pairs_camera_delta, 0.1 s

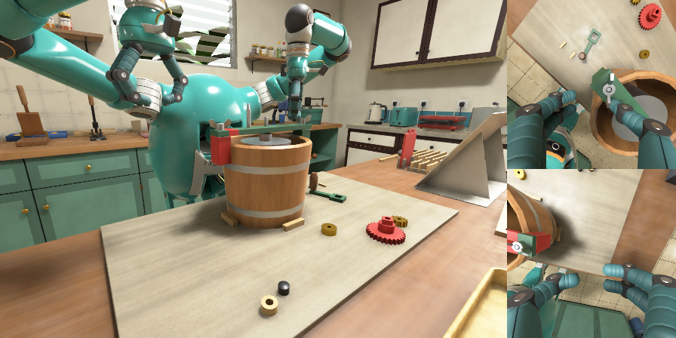R -175 -113 424, -2 96 29, -60 22 -77, 29, tips 0 -24 129, 12 22 131, -12 23 131. L 115 -154 669, -1 96 27, -17 27 -95, 46, tips 0 34 146, 12 -30 146, -12 -30 147. Base. Camera 296, 0 -96 -28

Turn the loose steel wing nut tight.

R: position x=+0 y=+0 z=+0 grip=+1 thumb thumb_x=+0 thumb_y=+0 thumb_z=+0 index index_x=+0 index_y=+0 index_z=+0 middle middle_x=+0 middle_y=+0 middle_z=+0 | L: position x=+9 y=-6 z=+21 rotation rx=+0.0 ry=-3.4 rz=-1.0 grip=-1 thumb thumb_x=+0 thumb_y=-1 thumb_z=+0 index index_x=+0 index_y=+0 index_z=+0 middle middle_x=+0 middle_y=+0 middle_z=+0 | base forward=+0 left=+0 turn_left=+0.0
